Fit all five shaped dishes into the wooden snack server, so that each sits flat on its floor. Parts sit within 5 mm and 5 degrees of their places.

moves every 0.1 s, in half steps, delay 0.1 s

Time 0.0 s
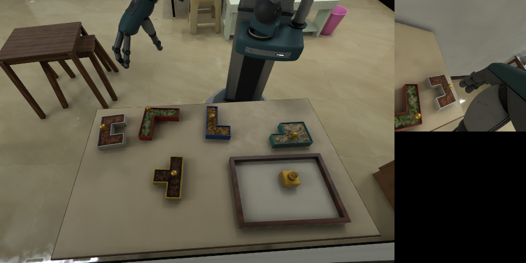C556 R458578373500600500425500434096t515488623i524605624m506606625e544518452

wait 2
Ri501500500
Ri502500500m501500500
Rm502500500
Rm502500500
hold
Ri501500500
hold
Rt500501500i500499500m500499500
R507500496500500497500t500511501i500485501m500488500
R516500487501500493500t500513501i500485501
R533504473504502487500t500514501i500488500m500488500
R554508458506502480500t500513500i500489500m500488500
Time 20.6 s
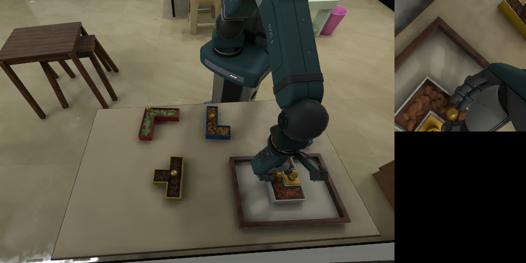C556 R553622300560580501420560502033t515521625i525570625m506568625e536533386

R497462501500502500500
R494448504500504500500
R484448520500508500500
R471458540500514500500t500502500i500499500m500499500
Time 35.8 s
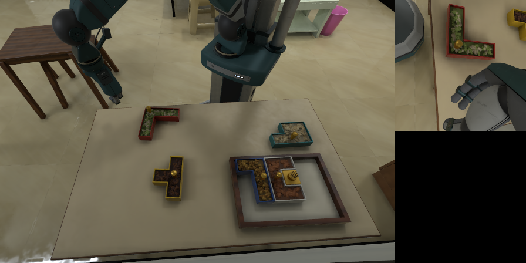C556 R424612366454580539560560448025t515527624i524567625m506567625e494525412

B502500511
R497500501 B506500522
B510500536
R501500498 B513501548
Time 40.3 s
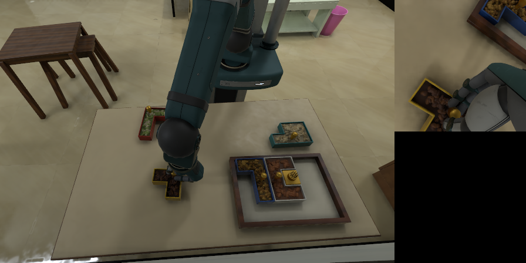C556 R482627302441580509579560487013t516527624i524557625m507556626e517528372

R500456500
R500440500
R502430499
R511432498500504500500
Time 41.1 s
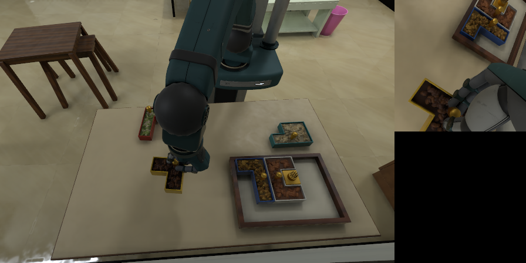C556 R489605300442580514578560481014t515528625i524557625m507556626e521523376

R587496474500538500500
R592500471500540500500
R593500473500542500500
R596500474500542500500
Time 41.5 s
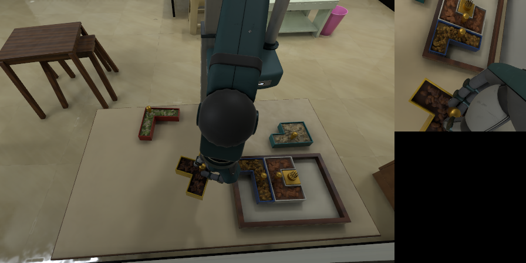C556 R508604295448580530569560460014t515528625i524557625m507556626e527525373

R593500473500542500500
R593500473500542500500
R593500476500544500500
R594500478500544500500
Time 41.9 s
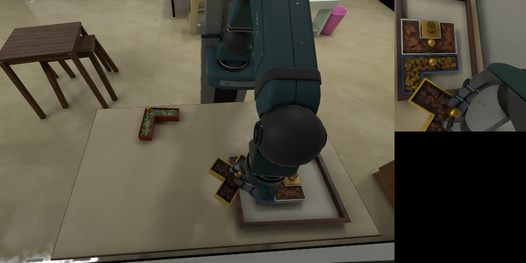C556 R528604290460580545554561441014t515528625i524557625m507556626e534528368

R593500480500544500500
R591500481500544500500
R591500481500544500500
R592500483498546501500
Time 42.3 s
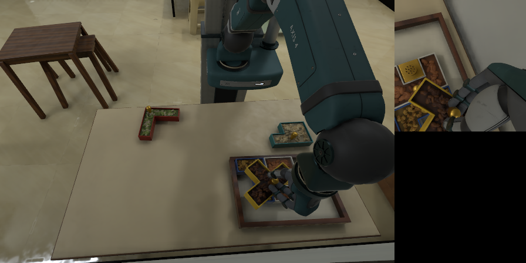C556 R548604286476579556532561427014t515528625i524557625m507556626e541532364

R590500484498546501500
R588502483500544500500
R583506484500542500500
R570518485500534500500
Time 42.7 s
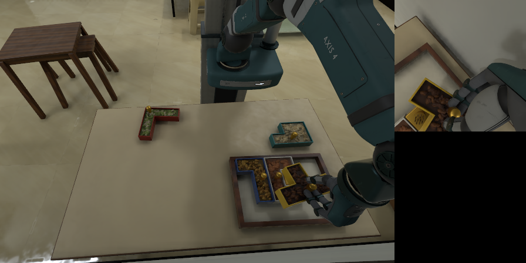C556 R568605283495579561507561421014t515528625i524557625m507556626e548537360

R551528488498526501500
R530538492497516499500
R514542492500508500500
R506532490500504500500
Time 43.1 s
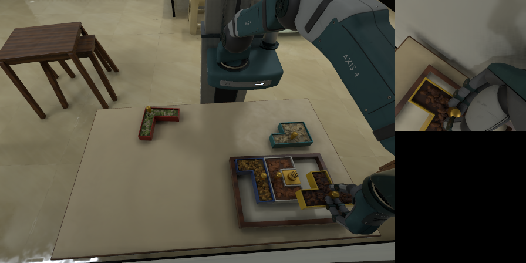C556 R578611281505580560493560421014t515528625i524557625m507556626e552541357

R502522487
hold
R499502498
hold
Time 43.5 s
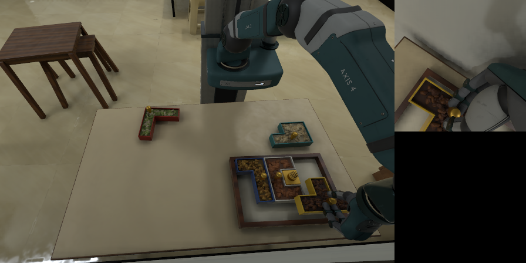C556 R579615279506580560492560421014t515528625i524557625m507556626e552543356

hold
R499500498497500499500
R497502495495500499500
R496504493
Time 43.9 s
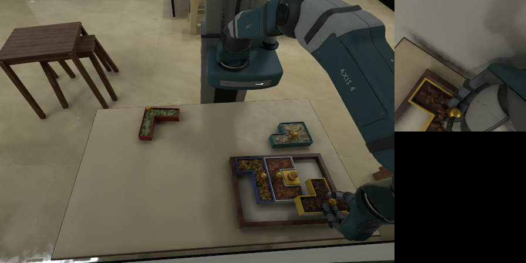C556 R579616278506581559493559419014t515528625i524557625m507556626e552543356

R497504490
R499504494
R499506498
R500506500
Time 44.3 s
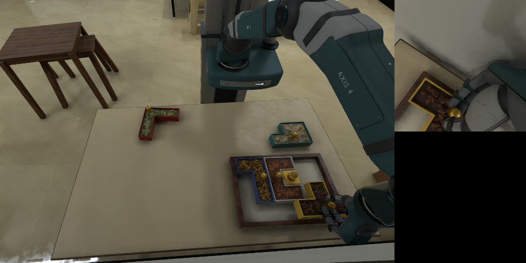C556 R578617277506581558493559419014t515528625i524557625m507556626e552544356

R501508502
R499508503
R497508506
R494508506
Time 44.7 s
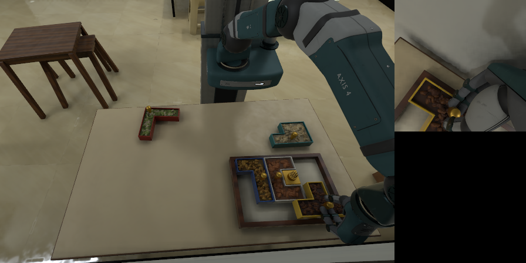C556 R578619278506581558493559419014t515528625i524557625m507556626e552544356

R493508504
R494508501
R497508499
R501510497
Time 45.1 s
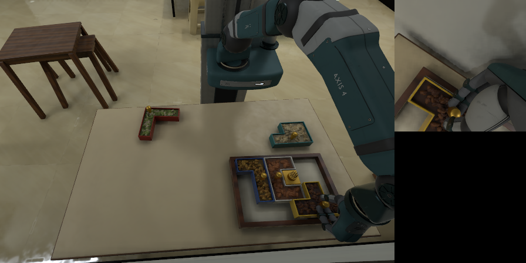C556 R577621278506581558493558419013t515528625i524557625m507556626e551543356

R502510496
R502510496
R503510498
R502512499500498500500
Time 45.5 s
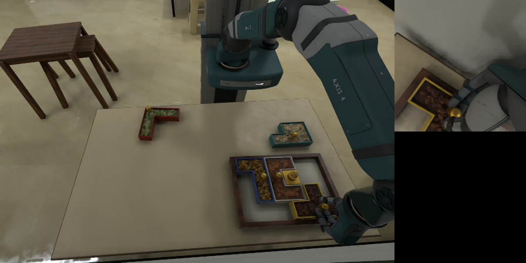C556 R578623277506581558493559419013t515528625i524557625m507556626e552545355

R501514497
hold
hold
hold
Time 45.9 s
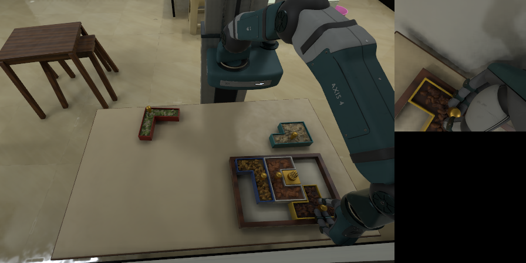C556 R578625277506581558493559419013t516528625i524556625m507555625e552546354

R500498500t500503499i499498499m500499499
R499494498t500499500i500499500m500499500
R499492498t500498500i500502500m500502500
R499490498t500496500i500504500m500504500
R501486497t500492500i501511500m500512500
R500484496t500495500i500513500m500513500
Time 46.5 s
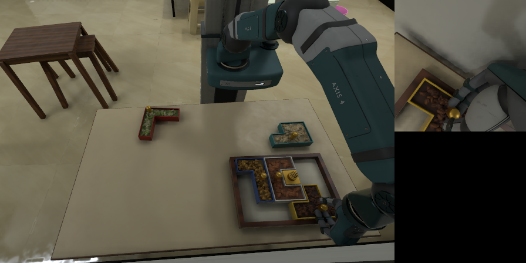C556 R578623277506581558493558419020t515524625i524560625m507559625e552546354

R500482496t500501500i500508500m500509500
R498478501t500504500i499502500m500503500
R499462510
R499450522500502500500
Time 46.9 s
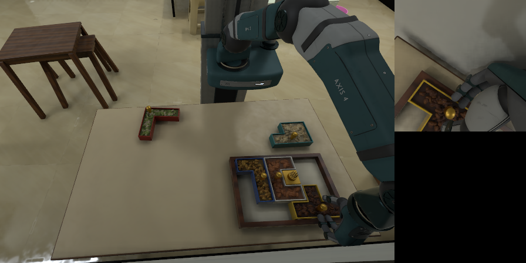C556 R578619277506581558493559419031t515523625i524569625m507569626e551544356

R499448538500506500500
R498456552500510500500t500503500i500499500m500499500
R498472575502516499500t500507499i500497500m500497499
R497486597503520501500t500502500i500499500m500499500
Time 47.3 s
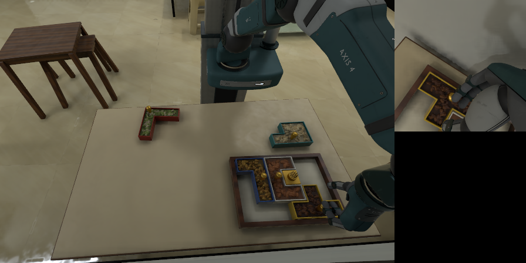C556 R577609285509581557489558419028t516526625i524568625m507569626e550532366

R499496612503522501500i500499500m500499500
R497500618503524501500
R496506620503524501500
R496514620503522501500
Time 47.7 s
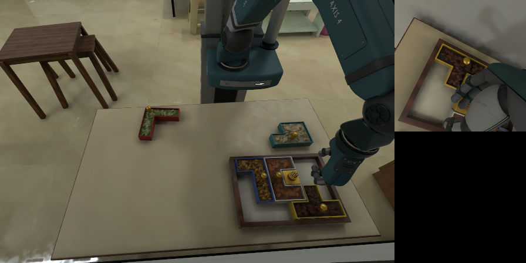C556 R577609309519581556476559423025t515527625i524567625m507567625e546518386

R498522610503518501500
R497528594503516501500
R498522564503510501500
R497510539500506500500
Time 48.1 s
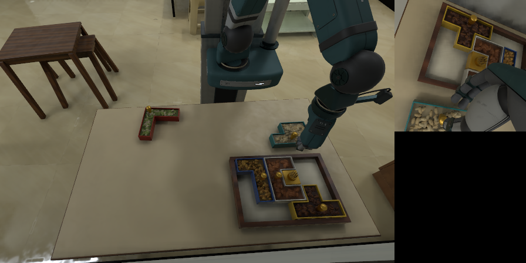C556 R577613331526580554466560428025t515527625i524567625m507567625e543512400

R499502519
hold
hold
hold
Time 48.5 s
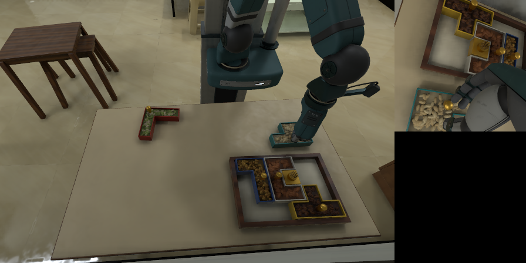C556 R577614335527580553465560428025t515527625i524567625m507567625e543511402

R499514498503500501500
R501528497
R501538497
R500540500
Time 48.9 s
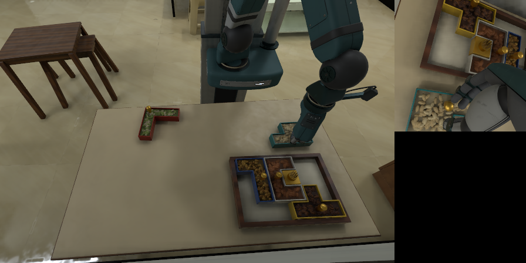C556 R577618334527580554464561429025t515527625i524567625m507567625e544512398

R500536500
R500528500
R500520500
R500514500t500506500i500495500m500495500
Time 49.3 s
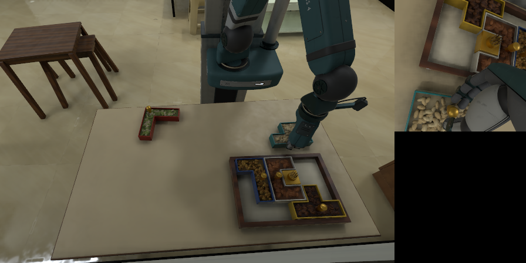C556 R577625334527580554464561429025t515527625i524567625m507567625e545514395

R500512500
R500508500t500503500i500494500m500495500
R498508501t500501499i500494500m500495500
Ri500494500m500495500
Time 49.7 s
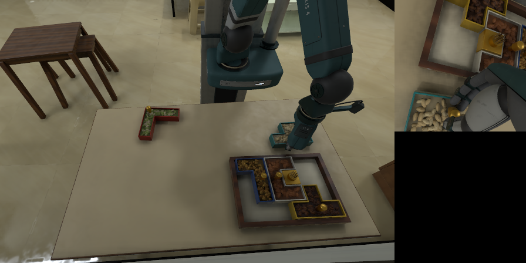C556 R577627334527580554464560429019t515527626i524561626m507562625e545514394

Ri500494500m500495500
Ri500494499m500495500
Rt500505499i500498499m499500500
Rt500510498i499498499m499499499
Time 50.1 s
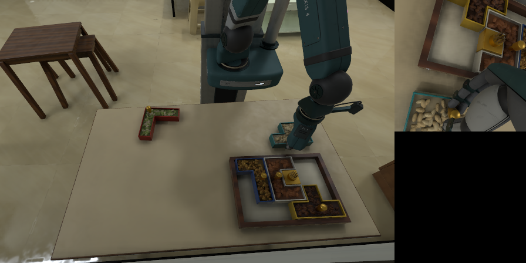C556 R577627334527580554464560429015t515526625i524555626m506556625e545514394

Rt501515497i499496499m499497498
Rt501516496i499494498m500496498
Rt501514496
R500496500t501513497i498495498
R500488500t501512497i498496498m500497499
R500472500
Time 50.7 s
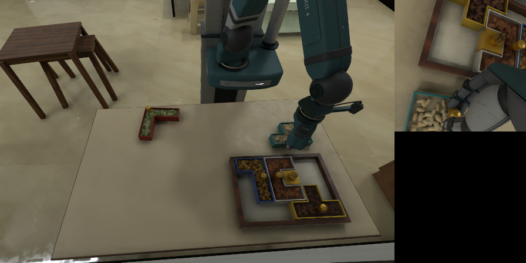C556 R577626334527580554464560429014t515528625i524556626m506557625e545514395

R498456501t501510498
R500440500
R502432499
R502434496500494500500
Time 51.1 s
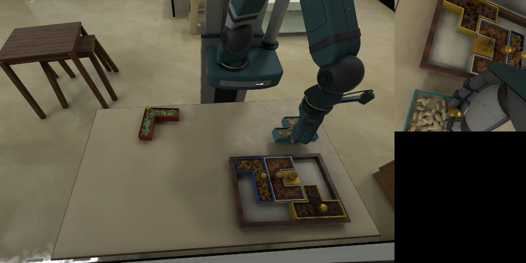C556 R577615334527580554464560429014t515528625i524557626m506557625e543512401

R503442489503486501500
R508456479503474501500t500509498
R516470468500462500500
R520484458500450500500
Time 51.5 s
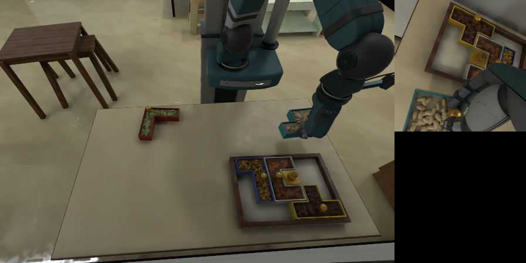C556 R579605330517580558478560424014t515528625i524557626m506557625e543512400

R522494455500442500500
R524500454500438500500
R522500455500436500500
R522500455500436500500
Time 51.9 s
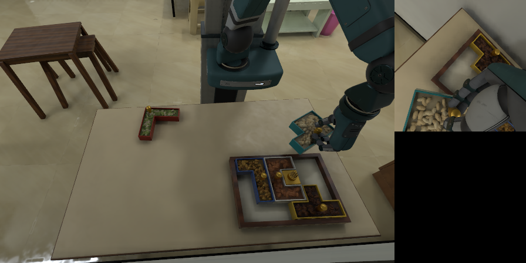C556 R582604321490579560513561422014t515528625i524557626m506557625e548516389

R523500456500438500500
R523500456500438500500
R521500457499438498500
R521502457499438498500
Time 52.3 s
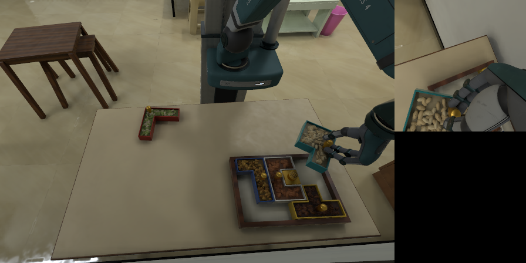C556 R586604311464579549547561436014t515528625i524557626m506557625e553522380

R521506460500440500500
R517518467500446500500
R512528472500456500500
R508536482500472500500
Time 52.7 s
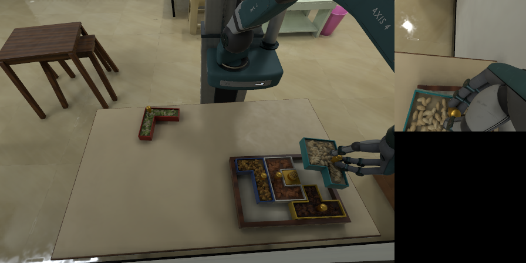C556 R589608303448580532568561459014t515528625i524557626m506557625e558528373

R506540490500486500500
R502532496500494500500
R500520500
hold
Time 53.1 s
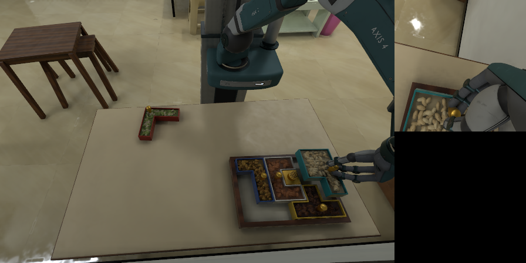C556 R590615301446580528571561464014t515528625i524557626m506557625e559531371

R500502500
hold
hold
R499502503497496499500
R500506504496494498500
